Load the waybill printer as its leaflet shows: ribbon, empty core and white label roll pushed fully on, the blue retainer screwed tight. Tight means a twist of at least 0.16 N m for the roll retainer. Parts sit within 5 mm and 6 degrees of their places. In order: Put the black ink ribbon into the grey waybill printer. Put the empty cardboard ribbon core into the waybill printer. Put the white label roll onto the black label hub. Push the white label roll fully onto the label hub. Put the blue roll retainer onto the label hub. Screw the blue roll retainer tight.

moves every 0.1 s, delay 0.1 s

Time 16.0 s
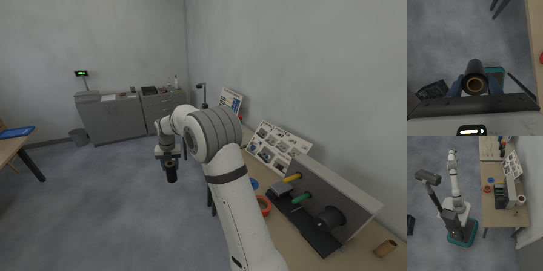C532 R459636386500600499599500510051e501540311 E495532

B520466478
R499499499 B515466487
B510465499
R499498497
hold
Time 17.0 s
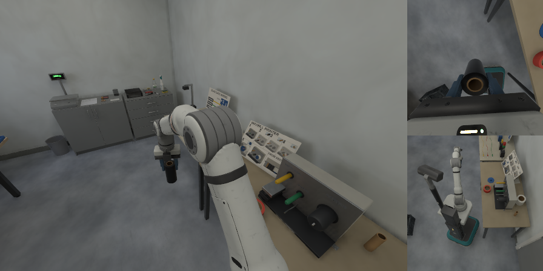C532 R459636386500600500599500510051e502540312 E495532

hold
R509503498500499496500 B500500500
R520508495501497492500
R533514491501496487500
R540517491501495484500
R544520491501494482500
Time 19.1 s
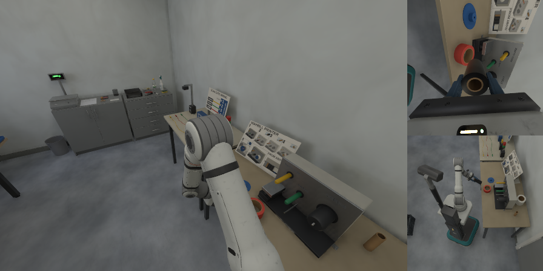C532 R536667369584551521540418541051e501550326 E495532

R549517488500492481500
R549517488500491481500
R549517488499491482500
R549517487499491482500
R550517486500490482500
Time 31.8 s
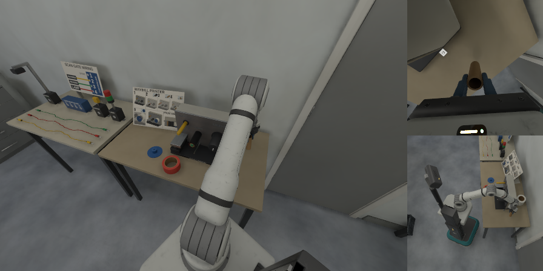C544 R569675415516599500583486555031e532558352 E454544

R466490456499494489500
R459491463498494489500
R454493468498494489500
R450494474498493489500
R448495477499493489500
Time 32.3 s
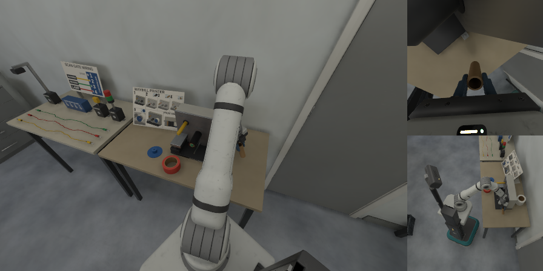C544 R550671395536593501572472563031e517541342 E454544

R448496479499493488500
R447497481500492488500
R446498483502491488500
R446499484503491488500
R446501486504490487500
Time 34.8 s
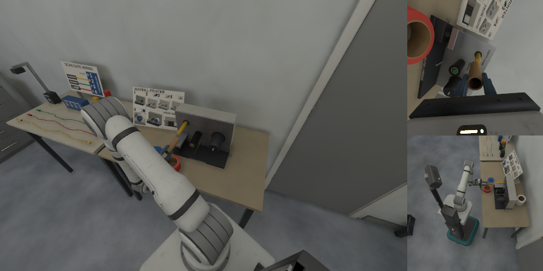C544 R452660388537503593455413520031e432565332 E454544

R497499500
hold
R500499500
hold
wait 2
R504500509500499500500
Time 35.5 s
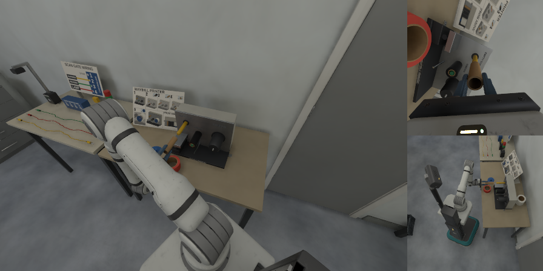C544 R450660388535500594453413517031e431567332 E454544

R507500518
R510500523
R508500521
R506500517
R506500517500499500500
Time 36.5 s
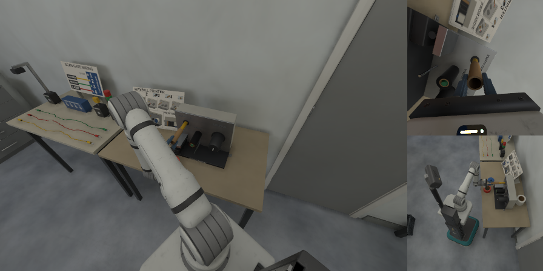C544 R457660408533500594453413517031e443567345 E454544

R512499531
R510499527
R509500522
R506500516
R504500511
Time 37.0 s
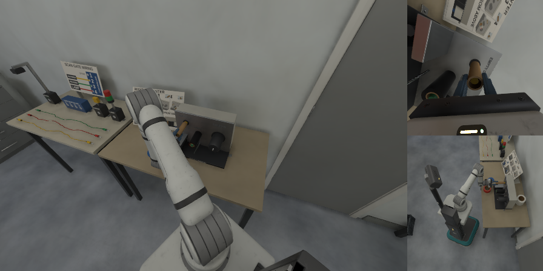C544 R463660422533500594453413517031e452568352 E454544

R502499505
R501499503
hold
hold
R501500500
hold
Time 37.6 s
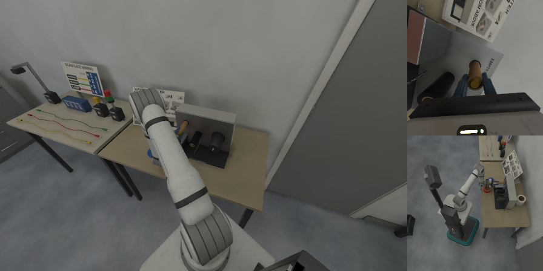C544 R464660424533501594453413517031e453568353 E454544

hold
hold
R500500501500500500514
hold
hold
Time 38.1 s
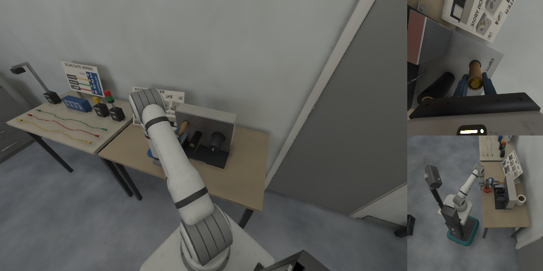C544 R464660424533500594453413517035e453569353 E454544

hold
R500499499
R498499493
R495499484500500500506
R490499470
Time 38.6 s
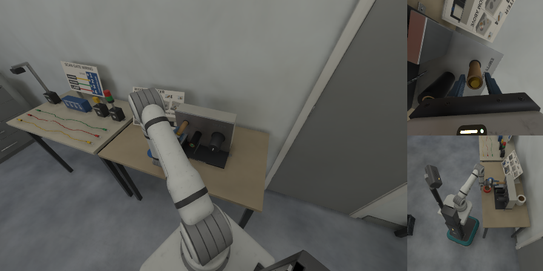C544 R463660423533500594453413517049e453568353 E454544

R485499459
R487497459500502499500
R493494469499503498500
R504485484498506496500
R515476496496509494496
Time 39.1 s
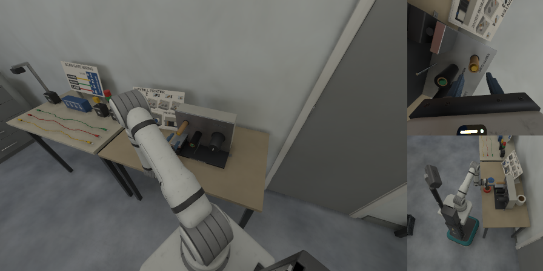C544 R458658406535501594452414519051e444566345 E454544

R524467506495513493500
R531462514494514491495
R534459519493515491500
R535459520493515491500
R533459519493514491500
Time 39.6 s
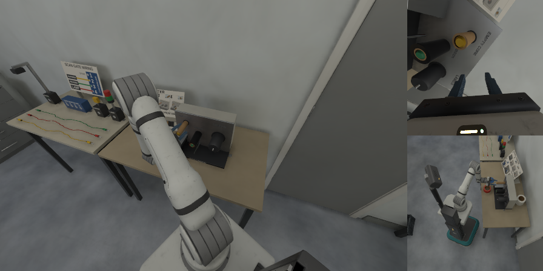C544 R472641411556503583447425539046e453552340 E454544

R532460518493514491500
R528466515495512493500
R521475511496509495500
R512485506498505497500
hold
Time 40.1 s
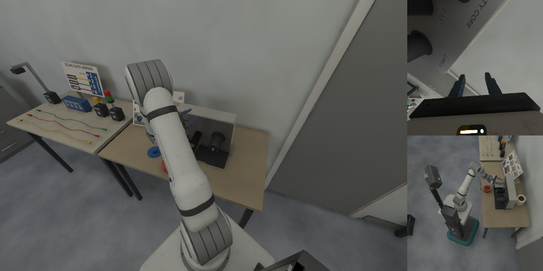C544 R485625419571503570448436556046e465542337 E454544

R501499501500500499500
R500500500
hold
hold
B506500500
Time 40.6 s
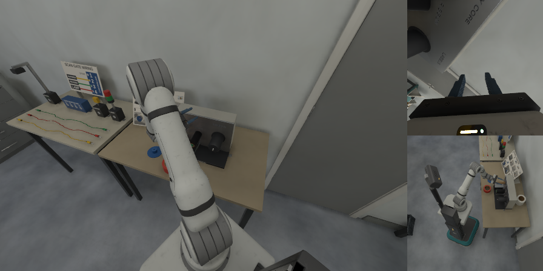C544 R486624419572503570448436557046e466542337 E454544

B516500500
B527500500
B535500500
B539500500
B540500500
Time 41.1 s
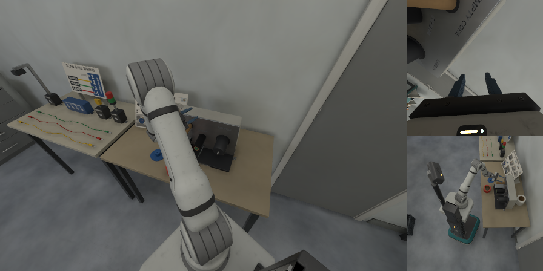C544 R486624419572503570447436556046e467542336 E454544

B536500500
B528500500
B517500500
hold
hold
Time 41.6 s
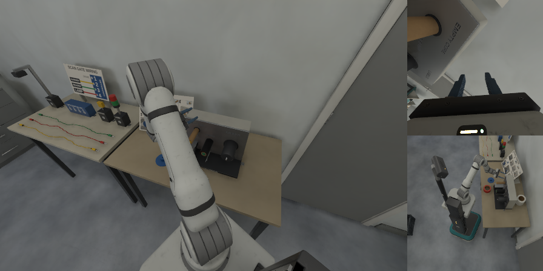C544 R486624419572502569447436557046e466542336 E454544

hold
hold
hold
hold
R506500505496501502500
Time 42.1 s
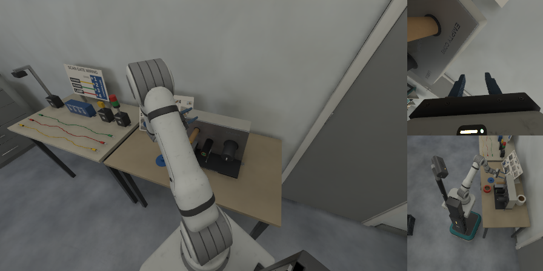C544 R486624419572502570447436557046e466542337 E454544

R512501512492501504500
R521502520487502506500
R526503524484502507500
R529503527482502508500
R531503527481502509500
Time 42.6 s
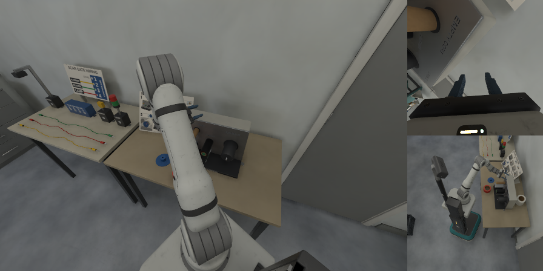C544 R495625427573521565455444569046e472539337 E454544

R532504526481501509500
R532504526482500510500
R534506526482500510500
R535506526482499510500
R536509525482498510500
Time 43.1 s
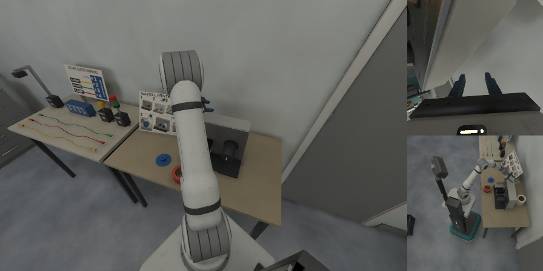C544 R511628440568552551464463586046e484538339 E454544

R536511524483497511500
R537515521484497512500
R537518519484496512500
R535523515484496513500
R534527511485495513500
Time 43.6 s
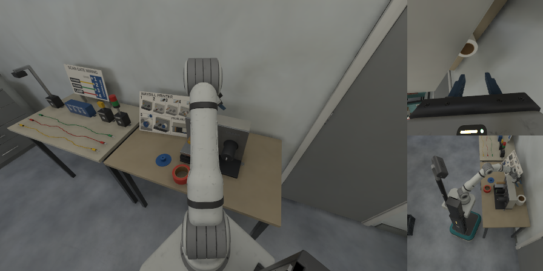C544 R530635451553577535465482592046e497544348 E454544

R533530508485495513500
R532531506486495514500
R531532504487494515500
R530534502487494515500
R529537498488493515500
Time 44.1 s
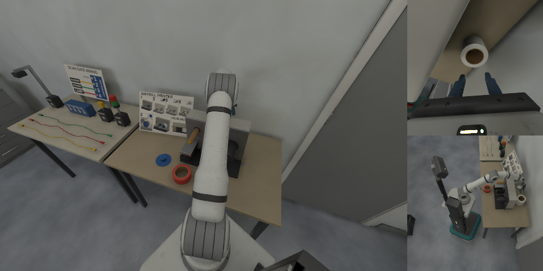C544 R546650454529594517460496592046e512558358 E454544

R527540496489493516500
R525545492490494516500
R521547489491495514500
R513542491494496510500
R506531494
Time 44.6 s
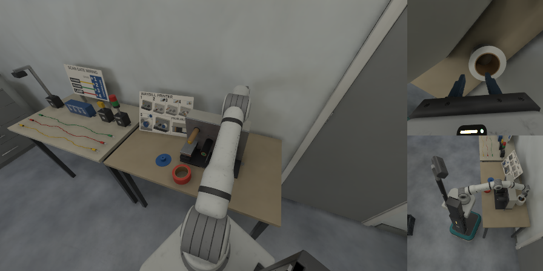C544 R558674451501600500451500587046e529584367 E454544

R502516497
R500506499500500500500
hold
R500500500
hold
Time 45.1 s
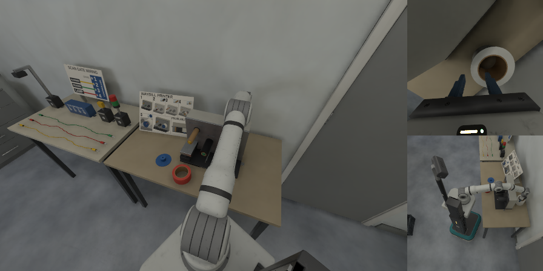C544 R559678450500600500451500587046e530587368 E454544

hold
hold
hold
hold
hold
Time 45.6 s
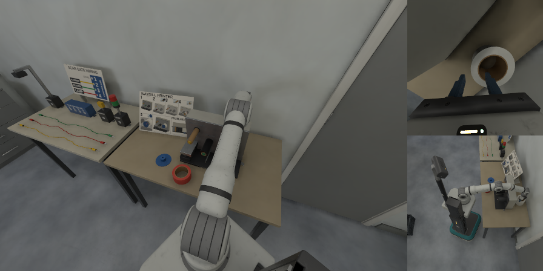C544 R559678450500600500451500587046e530587368 E454544

hold
hold
hold
hold
hold
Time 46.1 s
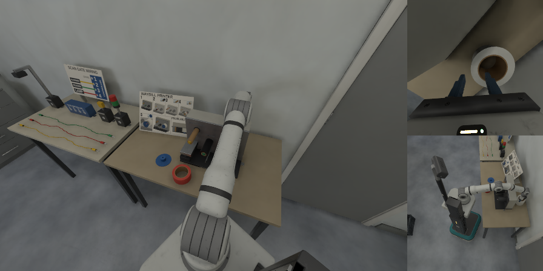C544 R559678450500600500451500587046e530587368 E454544

hold
hold
R500507499
R500515498
R500522498
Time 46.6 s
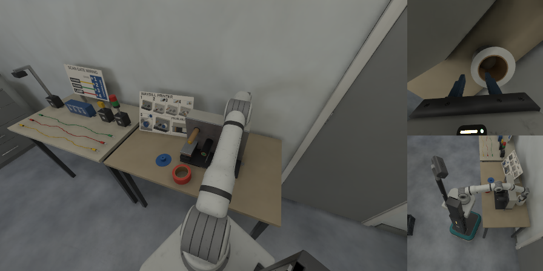C544 R559679450500600500451500587046e530587368 E454544

R500522499
R500522500
R500520500
R500519500
R500516500
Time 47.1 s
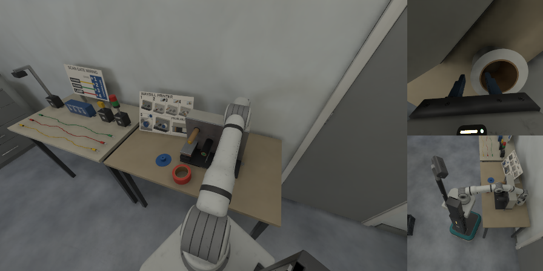C544 R559690449500600500451500587046e530593369 E454544

R500510500
hold
hold
R500499500500500500470
hold
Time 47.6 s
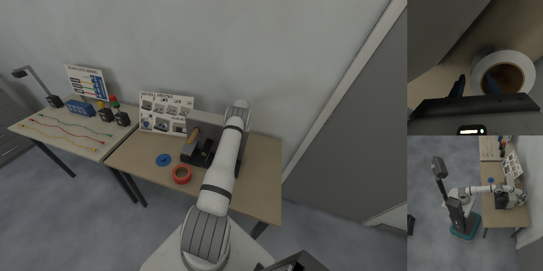C544 R559694450500600500451500587046e531596370 E454544

hold
hold
hold
hold
hold
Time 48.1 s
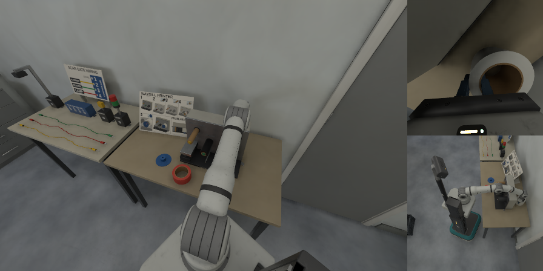C544 R559694450500600500450500587022e531596370 E454544

hold
R500500500500500500504
hold
hold
hold
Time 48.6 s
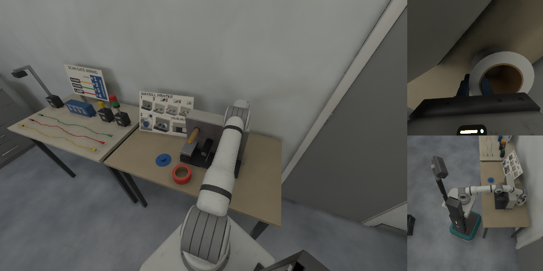C544 R559694450500600500450501587023e530596370 E454544

R500488500
R500475500
R500456501500497498500
R500444499498495495500
R500438500497492492500
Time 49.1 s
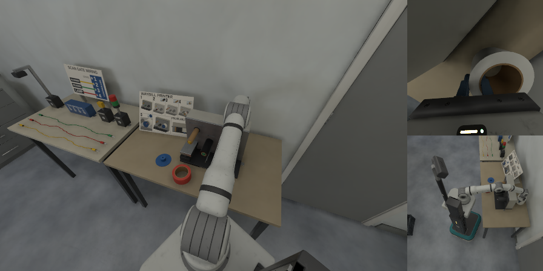C544 R558683449503600498448503585023e530591369 E454544

R500438499496491490500
R499439499496490489500
R499438498496491488500
R499438498496490487500
R499438497495490487500
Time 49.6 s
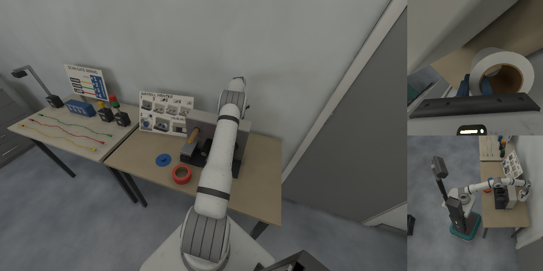C544 R559654448522597491438521576023e523577366 E454544

R498438496495490486500
R497439495495490485500
R496441492495489484500
R494444488495490484500
R492449483494490484500
